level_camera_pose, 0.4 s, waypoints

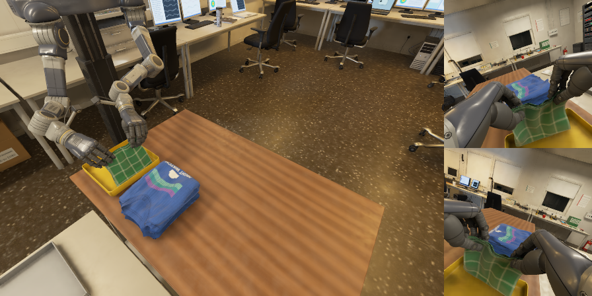R -405 569 561, 52 85 8, 72 -38 -58, 0, tips 16 37 126, 23 51 126, 4 52 127, -13 47 122, -28 49 110. L -346 570 636, 3 85 -53, -72 38 58, 0, tips 15 -40 123, 21 -55 125, 4 -54 125, -12 -50 122, -27 -52 109. Base. Camera 1514, 1 68 73, 100 -1 0
R399642390552585508572462442000t500500500i500500500m500500500r500500500l500500500 L414642409503585447428538558000t500500500i500500500m500500500r500500500l500500500 B500500500

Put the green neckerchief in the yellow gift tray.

R386654400555583506570458443000t501524491i497488496m500492496 L401654419505584445429542557000t501485494i499509497m501503499
